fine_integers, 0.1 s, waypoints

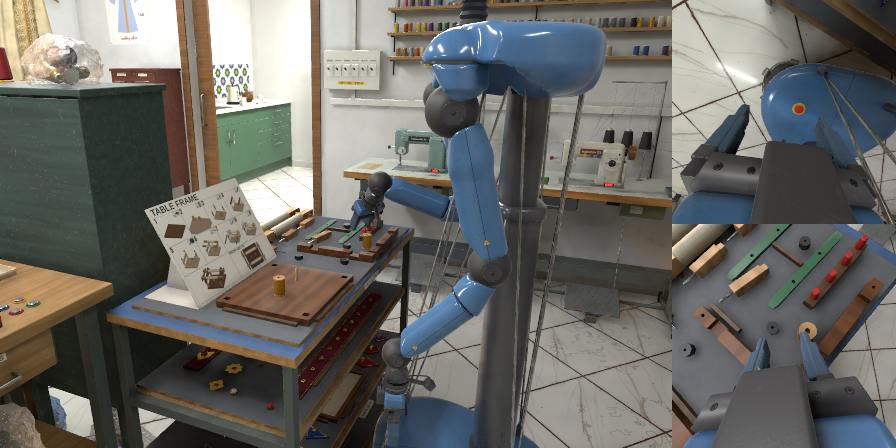R 327 -325 896, 32 -54 -77, -81 -58 7, 45. L 175 216 513, 0 0 -100, 0 -100 0, 94. Base. Camera 154 1357 1436, 14 -94 -30, -99 -15 0
32694,-32491,89633,23803,-11870,7964,4484,17550,21598,51285,31393,-34,57,9400,0,0,0

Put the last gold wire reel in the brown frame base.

31119,-36539,88434,22305,-13327,8777,4184,17584,21608,51205,31395,-34,52,9400,30,18,8
